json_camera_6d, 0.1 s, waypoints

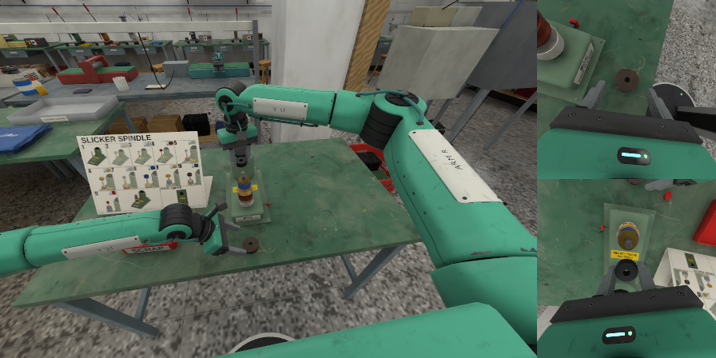R -92 -60 628, 0 73 69, -89 31 -32, 39. L -95 192 592, 61 42 67, 31 65 -69, 77. Base. Head -9 43. Camera 608, 0 -73 -68
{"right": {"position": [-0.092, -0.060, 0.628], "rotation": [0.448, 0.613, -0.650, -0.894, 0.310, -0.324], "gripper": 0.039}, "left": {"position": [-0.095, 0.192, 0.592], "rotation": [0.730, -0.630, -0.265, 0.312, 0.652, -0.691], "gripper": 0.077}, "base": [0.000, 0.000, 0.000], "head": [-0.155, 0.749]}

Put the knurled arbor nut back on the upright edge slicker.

{"right": {"position": [-0.098, -0.060, 0.618], "rotation": [0.459, 0.607, -0.648, -0.888, 0.318, -0.331], "gripper": 0.029}, "left": {"position": [-0.095, 0.192, 0.591], "rotation": [0.725, -0.637, -0.263, 0.323, 0.651, -0.687], "gripper": 0.077}, "base": [0.000, 0.000, 0.000], "head": [-0.152, 0.749]}
